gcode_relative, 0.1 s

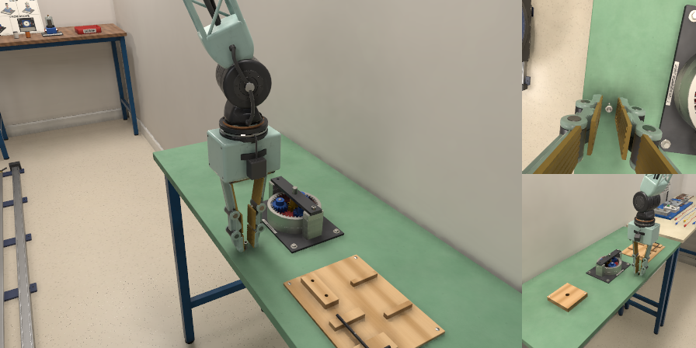R 662 -252 34, 0 0 -100, 99 -14 0, 21. Base. Camera 256 -854 575, 52 71 -47, 80 -59 0

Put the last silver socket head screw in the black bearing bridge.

G91 G1 X-0.2 Y0.0 Z0.4 A-0.1 B-0.1 C0.0 S0.0
